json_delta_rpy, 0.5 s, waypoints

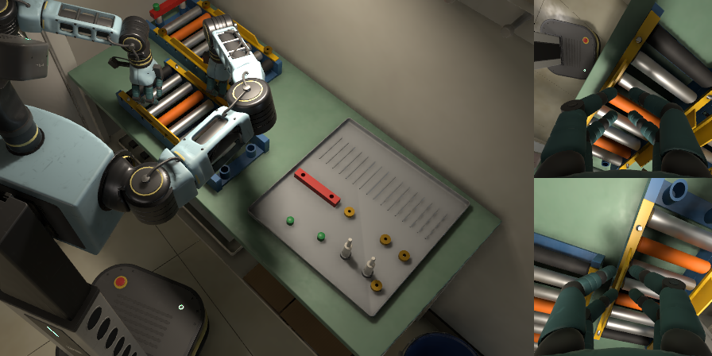R 564 -142 124, -1 1 -100, -100 5 1, 16, tips 18 -16 131, 19 16 131, -19 16 131, -19 -15 131. L 469 38 124, -2 -1 -100, 98 19 -2, 14, tips 19 15 131, 19 -15 131, -19 -15 130, -19 15 131. Base. Camera -313 -621 1264, 49 19 -85, 38 -93 0

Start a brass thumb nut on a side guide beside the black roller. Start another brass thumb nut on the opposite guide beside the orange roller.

{"right": {"position": {"x": -6.4, "y": -18.8, "z": 0.0}, "rotation": {"roll": -0.4, "pitch": -0.6, "yaw": 10.0}, "thumb": {"thumb_x": 0.0, "thumb_y": 0.0, "thumb_z": -0.1}, "index": {"index_x": 0.0, "index_y": 0.2, "index_z": 0.0}, "middle": {"middle_x": 0.0, "middle_y": 0.1, "middle_z": 0.0}, "ring": {"ring_x": 0.0, "ring_y": -1.6, "ring_z": -0.2}}, "left": {"position": {"x": 55.0, "y": -18.5, "z": -0.2}, "rotation": {"roll": 0.6, "pitch": -0.7, "yaw": 73.2}, "grip": 0.14, "thumb": {"thumb_x": 0.0, "thumb_y": 0.6, "thumb_z": 0.0}, "index": {"index_x": 0.0, "index_y": 0.3, "index_z": -0.6}, "middle": {"middle_x": 0.0, "middle_y": 0.3, "middle_z": 0.0}, "ring": {"ring_x": 0.0, "ring_y": 0.7, "ring_z": 0.1}}}
